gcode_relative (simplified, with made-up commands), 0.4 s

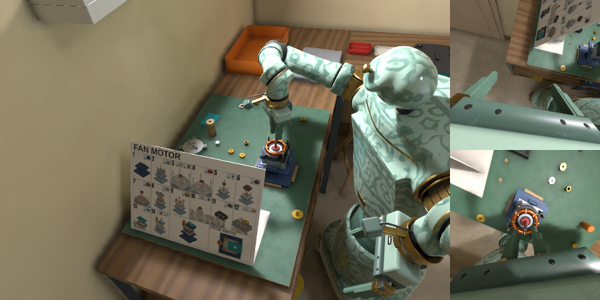R 425 -147 1029, 0 0 -100, 18 -98 0, 25. L 401 340 1135, 43 -26 -86, -50 -87 1, 110. Base. Camera 621 569 1728, -2 -70 -72, -98 14 -11

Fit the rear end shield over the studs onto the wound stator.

G4 P0
